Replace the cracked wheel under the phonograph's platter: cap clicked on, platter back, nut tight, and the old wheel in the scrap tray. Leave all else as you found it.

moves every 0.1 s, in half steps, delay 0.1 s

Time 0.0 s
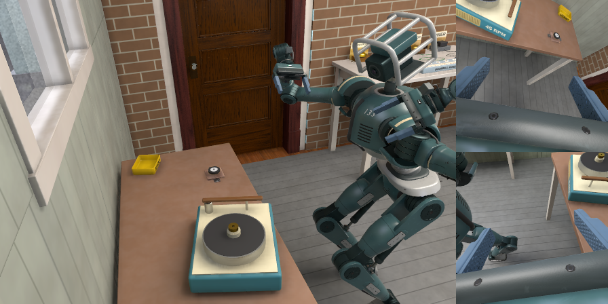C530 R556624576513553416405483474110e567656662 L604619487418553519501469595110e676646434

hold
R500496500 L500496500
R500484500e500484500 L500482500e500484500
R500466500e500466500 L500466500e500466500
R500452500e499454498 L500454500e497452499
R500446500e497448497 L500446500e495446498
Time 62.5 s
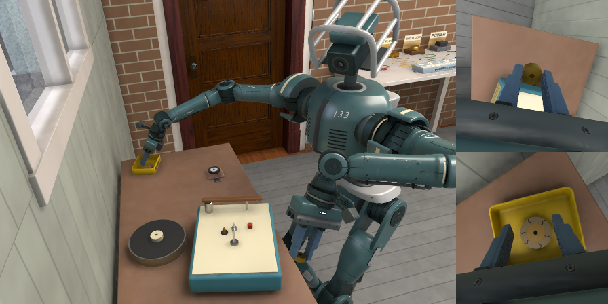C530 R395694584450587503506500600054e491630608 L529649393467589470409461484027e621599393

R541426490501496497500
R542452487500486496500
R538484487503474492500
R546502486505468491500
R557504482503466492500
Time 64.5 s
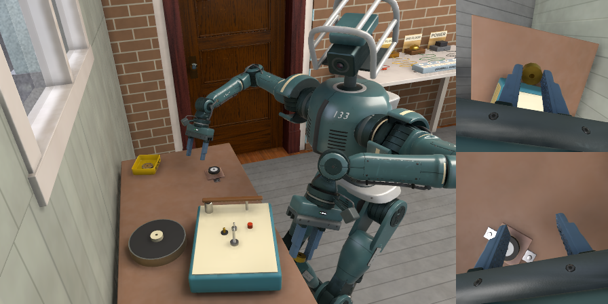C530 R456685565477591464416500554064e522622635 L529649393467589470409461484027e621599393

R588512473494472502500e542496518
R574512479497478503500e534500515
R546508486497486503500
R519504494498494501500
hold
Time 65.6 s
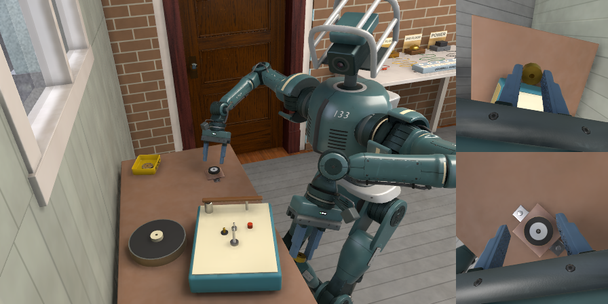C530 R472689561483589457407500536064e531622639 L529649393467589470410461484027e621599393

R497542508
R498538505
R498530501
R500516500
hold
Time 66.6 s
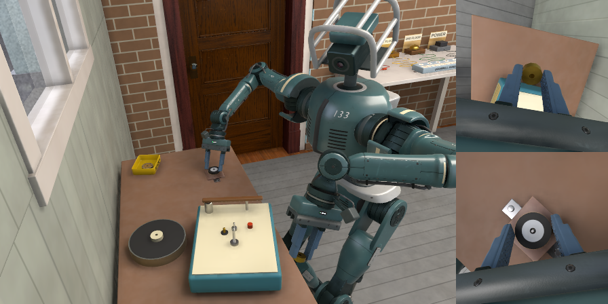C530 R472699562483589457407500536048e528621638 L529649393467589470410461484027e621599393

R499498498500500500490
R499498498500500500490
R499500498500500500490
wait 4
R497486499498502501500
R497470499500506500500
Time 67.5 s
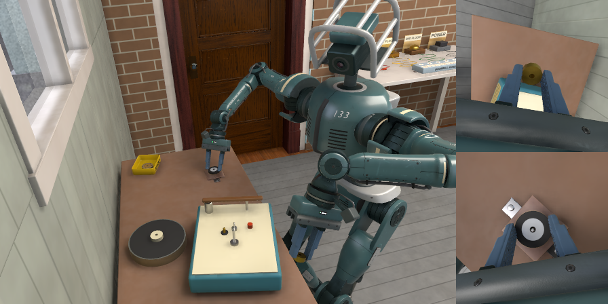C530 R472699563484589458407500536045e528621638 L529649393467589470410461484027e621599393

R497446499502510499500
R500426500501514497500
R501412502503518497500
R502406499503520497500e513508506
R503406481503520497500
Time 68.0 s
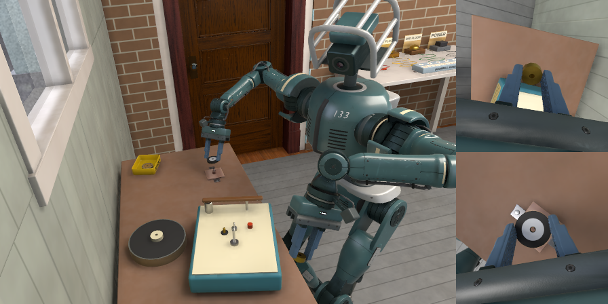C530 R472683563480590461411500546045e533621639 L529649393467589470410461484027e621599393

R507412463501520497500
R513442441503522497500
R515474423503526497500
R517494407503526497500
R519500396502526499500
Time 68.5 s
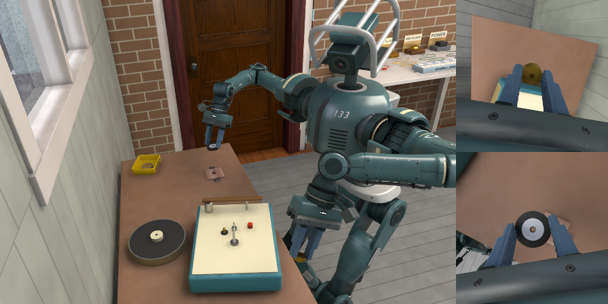C530 R474665551474591468423500563045e522622635 L530649393467589470410461484027e621599393

R520502393502524499500
R521500390500524500500
R521500390500526500500e396494380 Le498500501
R521500390500526500500e408490366
R519500391500524500500e425492360
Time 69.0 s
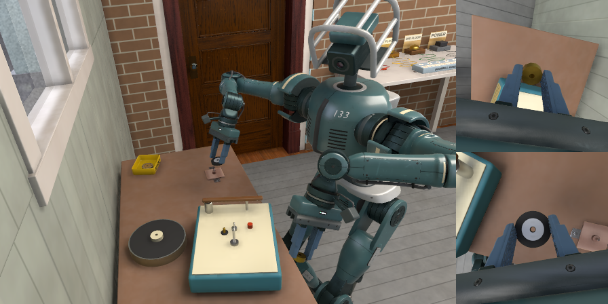C530 R479665522468591476439499579045e493622611 L529649393467589470409461484027e621599393

R521500390500524500500e440496356
R519500391499524503500e458490357
R518500389499524503500
R519498391499522503500
R521498390499522503500
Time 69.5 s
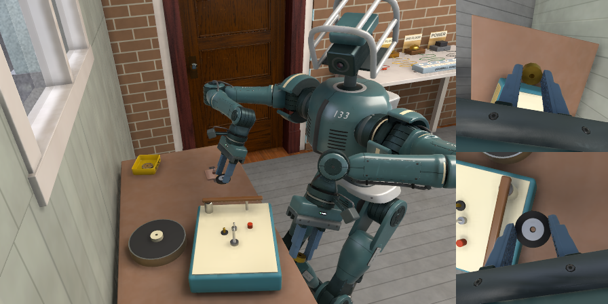C530 R484665493462591484459499591045e479619573 L529649393467589470409461484027e621599393

R521500390497524503500
R519500391495524504500
R518500400497522503500
R516504416498518505500
R508526445497510503500
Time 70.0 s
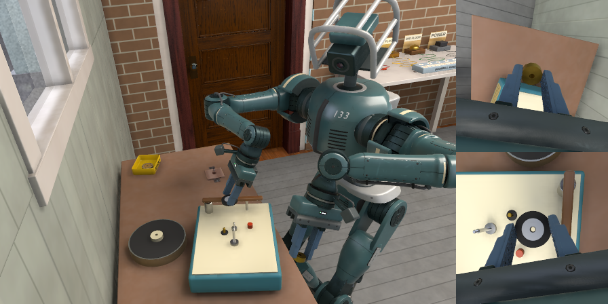C530 R489665465457590492480499598045e483619539 L529649393467589470409461484027e621599393

R503548471498504501500
R501552491
R501542497
R500524500
hold
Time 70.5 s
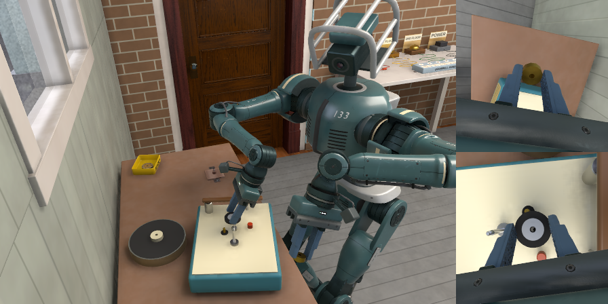C530 R491674457455589493485500599045e486624531 L529649393467589470409461484027e621599393

hold
hold
R503502501
R505506502
R505512502
R503516501
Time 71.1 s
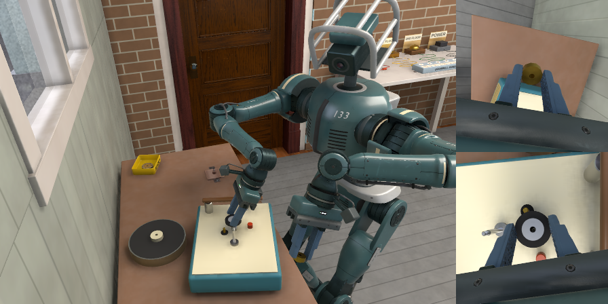C530 R491676457455589493484500599045e486625531 L529649393467589470410461484027e621599393

R500520500
R500522500
R498518501
R500514500
R500508500
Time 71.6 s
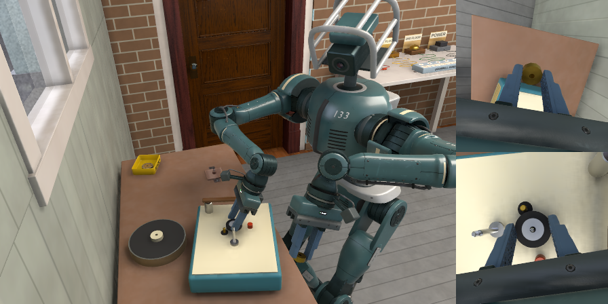C530 R491681457455589493484500599045e486627531 L529649393467589470410461484027e621599393

hold
hold
R498502501500500500512
hold
hold
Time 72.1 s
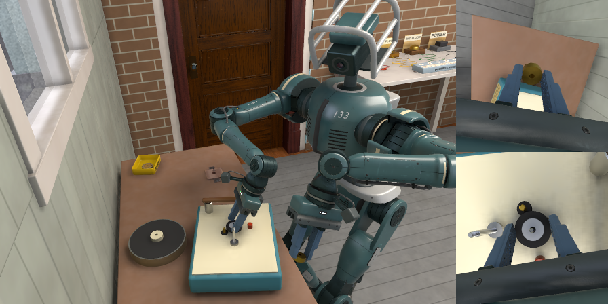C530 R491682457455589493484500599051e486628531 L529649393467589470410461484027e621599393

hold
R504492500
R509478501
R525474503499500503473
R549480509500500506500
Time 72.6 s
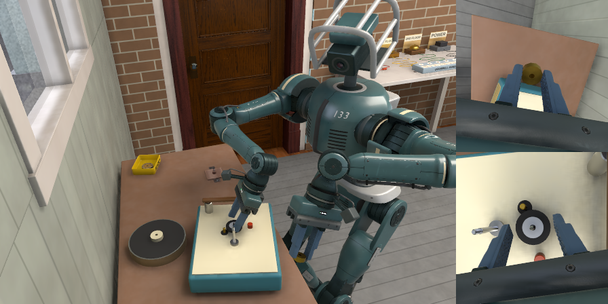C530 R492679457455589493485500599057e486627531 L529649393467589470409461484027e621599393

R558488509500500506500
R548496507
R530502505
R514502503500500500500
hold
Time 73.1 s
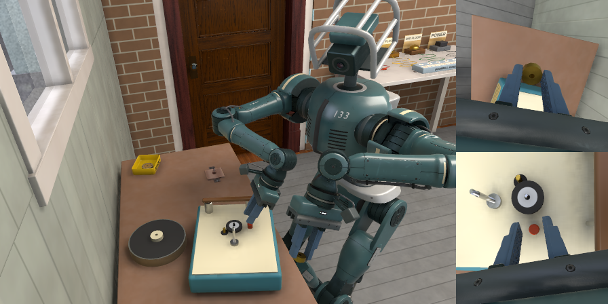C530 R504677459452587492484500599030e489626527 L529649393467589470409461484027e621599393

hold
hold
R497514499
R495526498
R495532498
R497528499
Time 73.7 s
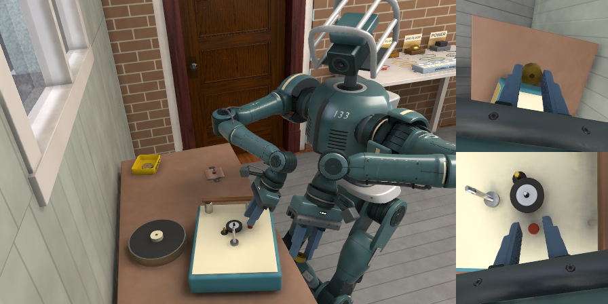C530 R503680459452587492484500599030e489628526 L529649393467589470410461484027e621599393

R500518500
hold
hold
R500500500500500500470
hold
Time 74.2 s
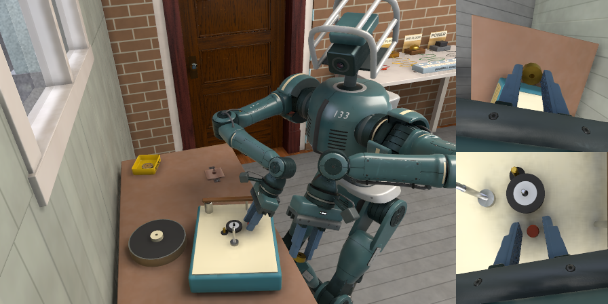C530 R503684459451587492484500599030e489630526 L529649393467589470410461484027e621599393

hold
hold
hold
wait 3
R500486500
R500468500
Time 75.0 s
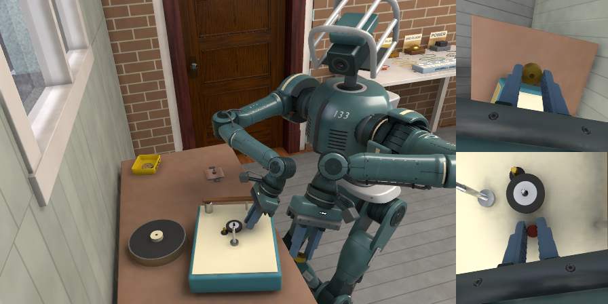C530 R503684459452587492484500599015e489630526 L529649393467589470410461484027e621599393

R498446501e499464498
R489436500e497444503 Le500496500
R467452498e494446511
R451480496e489468522
R460504497
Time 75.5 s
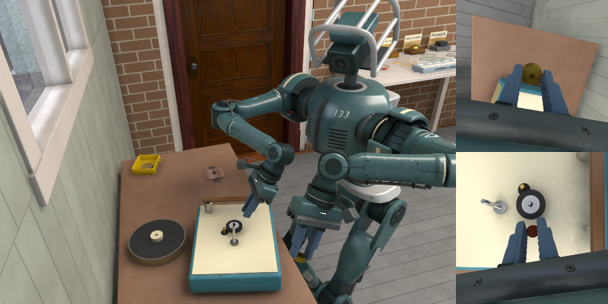C530 R500672458451587492484500599015e488620528 L530649393467589470410461484027e621598393

R482516498
R496514500
hold
R500502500
hold
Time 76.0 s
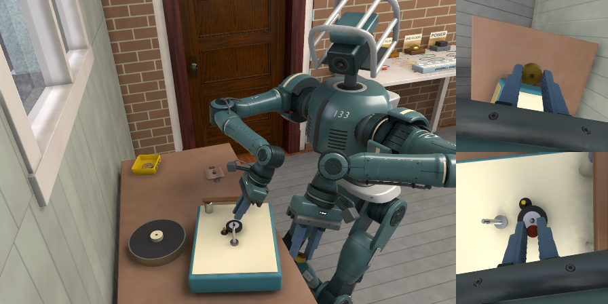C530 R495674458451587492484500599015e487619529 L529649393467589470410461484027e621598393

R498500501
R490500497
R483500494
R481506495
R486514497
R492518497
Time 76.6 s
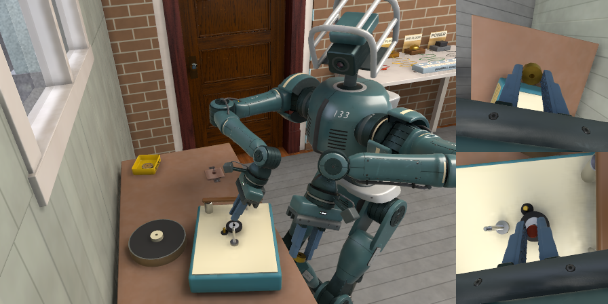C530 R492674457452587492484500599015e487620530 L529649393467589470410461484027e621599393

R497518499
R500518500
R500516500
R500510500
hold
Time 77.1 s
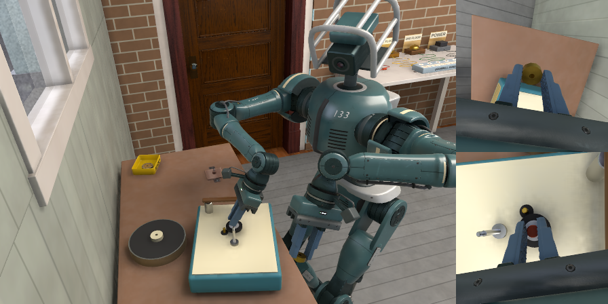C530 R491679457452587492484500599015e487622530 L529649393467589470410461484027e621599393

hold
R501508502
R501516502
R501526504
R500536504
R500544506
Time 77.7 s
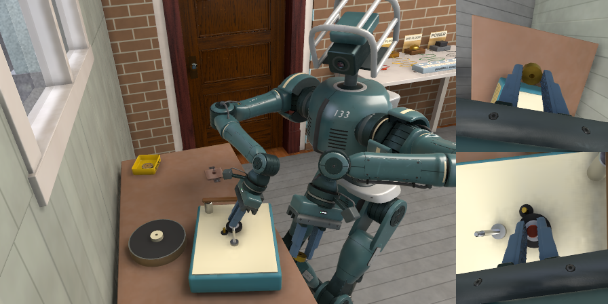C530 R491680457450586491484501599015e487623530 L530649393467589470410461484027e621598393

R501550508 L497502499
hold
hold
R500538506
R500524504
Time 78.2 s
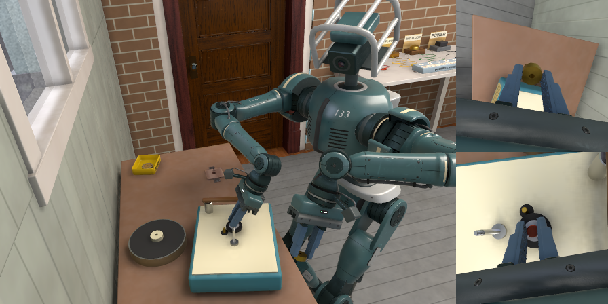C530 R491680457449585490484502599015e487623530 L530649393466589470410460484027e621598393

R499512503
R498500501
R498496501
hold
hold
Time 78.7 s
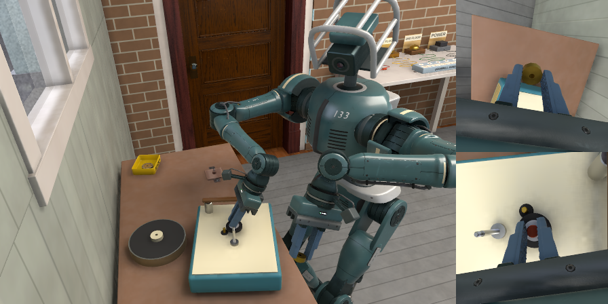C530 R491680457452587492484500599015e487623530 L529649393467589470409461484027e621599393

R500500500
hold
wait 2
R500500500500500500511
hold
hold
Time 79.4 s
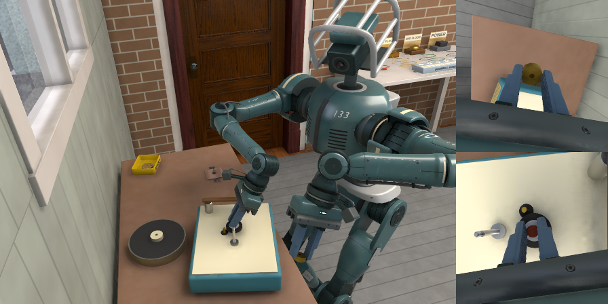C530 R491680457452587492484500599020e487623530 L529649393467589470410461484027e621598393

hold
R500496500
R500484500500498500500
R500466500500494500500
R500446500500490500500
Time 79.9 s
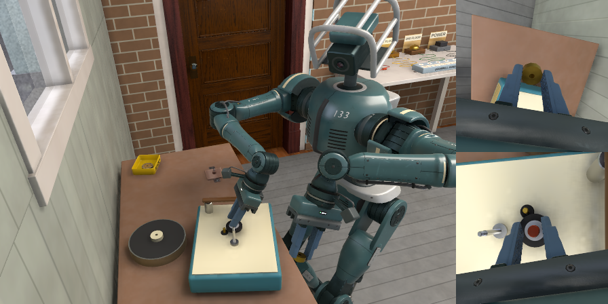C530 R491677457452587492483500599026e487622530 L529649393467589470409461484027e621598393

R492434501500488500528
R467438503499484498500
R436454506501482497500
R409478508499480498500
R392496509500480500500
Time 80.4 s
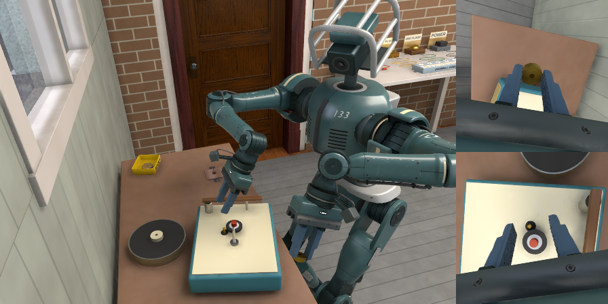C530 R481663458454588486470500595050e484615536 L530649393467589470410461484027e621599393

R386504511500480500500
R388504510498480501500
R392504509498478501500
R396510509499476503500
R400524508499476503500
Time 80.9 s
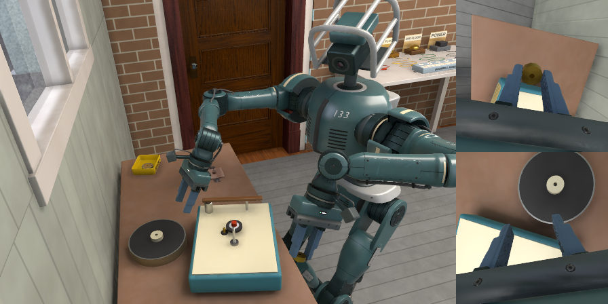C530 R452665460459588477452500588054e480617548 L529649393467589470410461484027e621599393

R406540507497478503500
R419560507497482503500
R436570506499486503500
R460558503499490503500
R478538500
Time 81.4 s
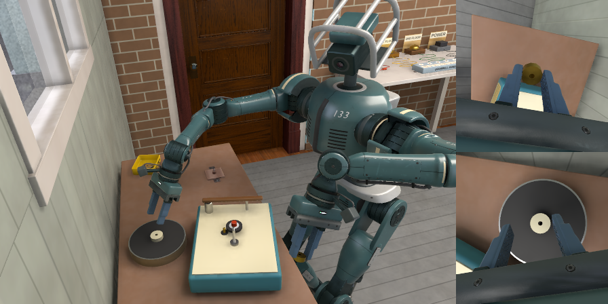C530 R431679462462587470438500579054e480626549 L529649393467589470409461484027e621598393

R494518500
hold
hold
hold
R500514500
R500532500
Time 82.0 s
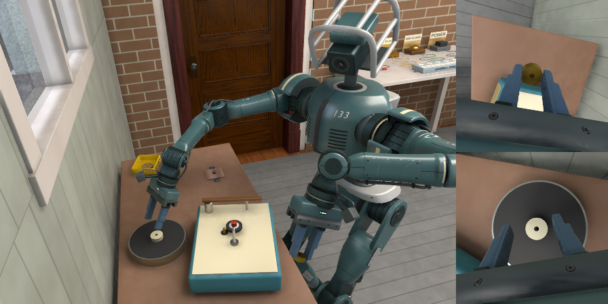C530 R429682462462587469437500578054e480628549 L529649393467589470410461484027e621598393

R500548500
R500552500
R498546501
R500536500
R500518500
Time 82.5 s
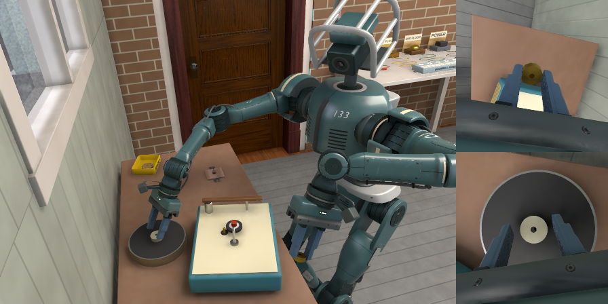C530 R429693463462587469437500578054e481634548 L529649393467589470409461484027e621598393

hold
hold
R501500502500500500460
R500500500500500500460
R500500500500500500460
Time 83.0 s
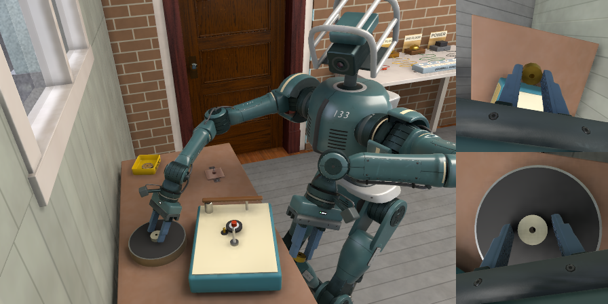C530 R430695463462587469437500578049e481635548 L529649393467589470410461484027e621598393

R500500500500500500460
hold
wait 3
R500486500
R500466500500504500500
R498432501500508500500
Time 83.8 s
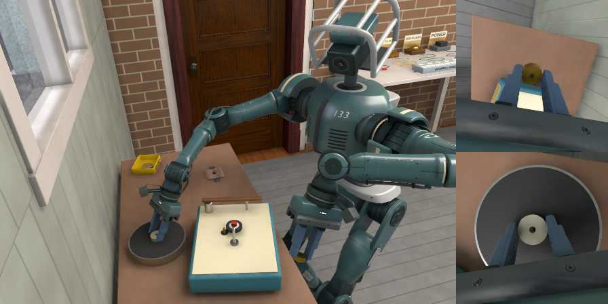C530 R430695463462587469437500578038e481635548 L529649393467589470409461484027e621599393

R503406501500512500500
R503392501500514500500
R503392501501514497500e499440492 Le500502500
R511394496499514498500
R525398492500516500500
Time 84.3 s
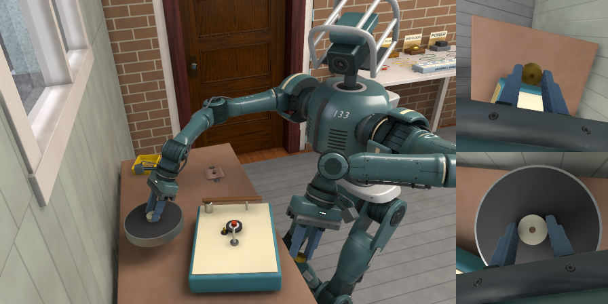C530 R429673463460588474446500584038e480623547 L529649393467589470409461484027e621599393

R552420484500518500500
R575444477500520500500
R594472471500518500500
R600490469500516500500
R600500469502514499500
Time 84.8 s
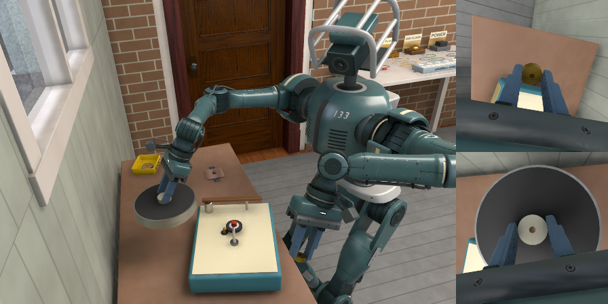C530 R444655458456588481461500592038e482613543 L529649393467589470409461484027e621599393

R597500468500514500500
R600500469500516500500
R600500469500516500500
R600498469500514500500
R597498468501514502500
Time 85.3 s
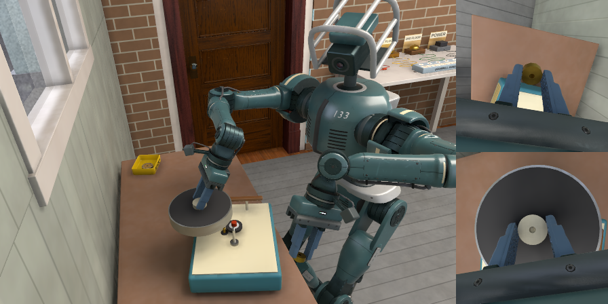C530 R470655450453588488475500597038e487611532 L529649393467589470409461484027e621599393

R582500474501512502500
R559502481498510501500
R535506490
R523514493500502500500
R512516497
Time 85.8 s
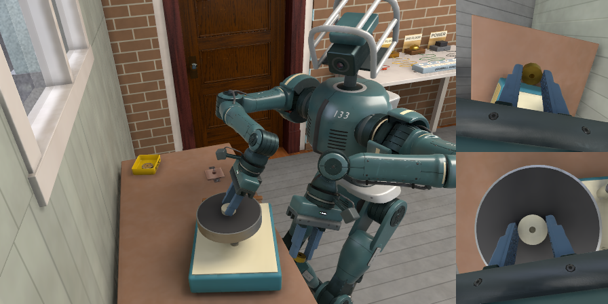C530 R489656444451587492484500599038e494610521 L529649393467589470409461484027e621599393

R504514499
R498506501
hold
hold
hold
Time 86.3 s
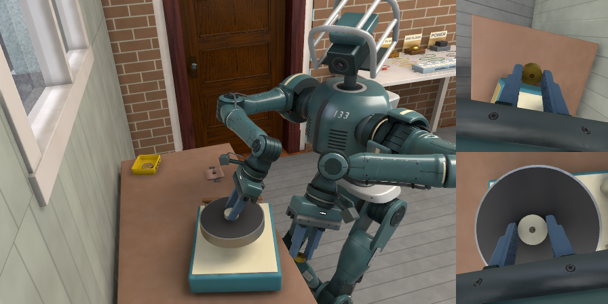C530 R490659443451587493484500599038e494612520 L529649393467589470409461484027e621599393

R502498499
hold
R503500497
R502500495
R503502497
R502506499
R502508499
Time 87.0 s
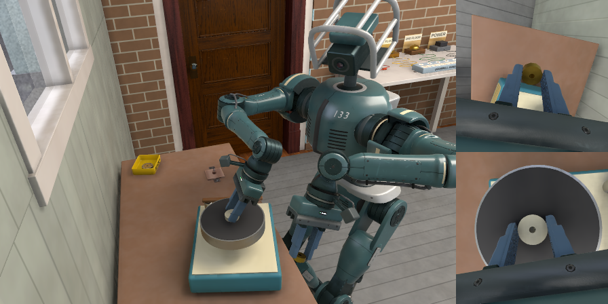C530 R491660442451587493484500599038e494612519 L529649393467589470409461484027e621599393

R502508499
R503508501
R501508502
R501508502
R500508500
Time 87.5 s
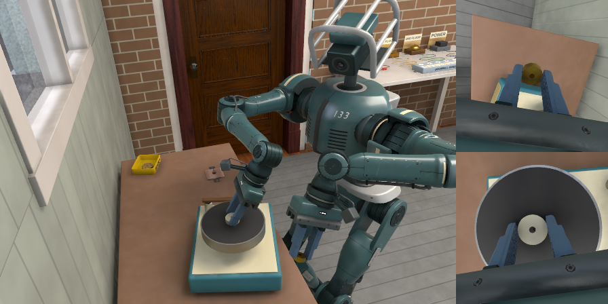C530 R491663442451587492484500599038e494614519 L529649393467589470409461484027e621599393

R500508500
R500508500
R501508502
R500508500
R500508500
